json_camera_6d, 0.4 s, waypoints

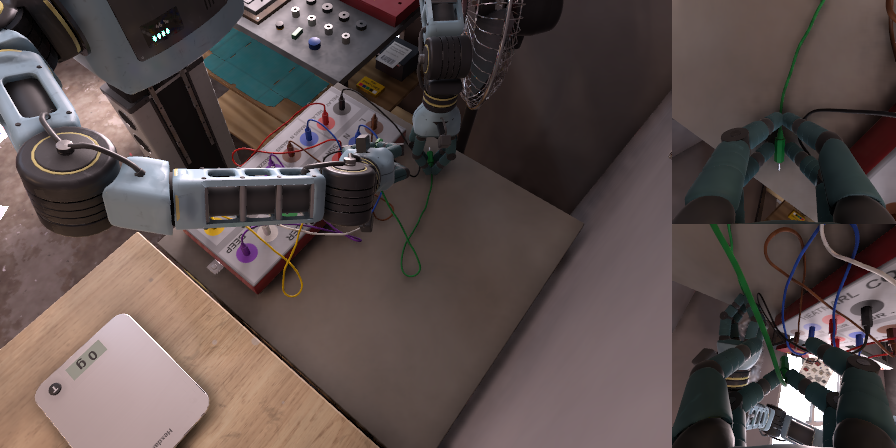R 70 -113 767, 25 -34 91, -96 -1 26, 44, tips 19 -30 131, 19 30 131, -19 8 126, -19 -8 126. L 187 -124 900, 3 66 75, -100 2 3, 0, tips 19 5 133, 19 -7 134, -19 -18 131, -19 8 132. Base. Camera 751, -4 -49 -87
{"right": {"position": [0.070, -0.113, 0.767], "rotation": [0.078, 0.941, 0.329, -0.964, -0.012, 0.264], "gripper": 0.044, "thumb": [0.019, -0.030, 0.131], "index": [0.019, 0.030, 0.131], "middle": [-0.019, 0.008, 0.126], "ring": [-0.019, -0.008, 0.126]}, "left": {"position": [0.187, -0.124, 0.900], "rotation": [-0.008, 0.753, -0.658, -0.999, 0.016, 0.030], "gripper": 0.000, "thumb": [0.019, 0.005, 0.133], "index": [0.019, -0.007, 0.134], "middle": [-0.019, -0.018, 0.131], "ring": [-0.019, 0.008, 0.132]}, "base": [0.000, 0.000, 0.000]}

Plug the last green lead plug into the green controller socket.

{"right": {"position": [-0.062, -0.105, 0.724], "rotation": [0.278, 0.952, -0.128, -0.956, 0.288, 0.063], "gripper": 0.043, "thumb": [0.019, -0.029, 0.131], "index": [0.019, 0.030, 0.131], "middle": [-0.019, -0.008, 0.116], "ring": [-0.019, 0.008, 0.116]}, "left": {"position": [0.187, -0.143, 0.858], "rotation": [-0.018, 0.747, -0.664, -0.999, 0.011, 0.040], "gripper": 0.000, "thumb": [0.019, -0.011, 0.125], "index": [0.019, 0.015, 0.122], "middle": [-0.019, 0.000, 0.124], "ring": [-0.019, -0.008, 0.123]}, "base": [0.000, 0.000, 0.000]}
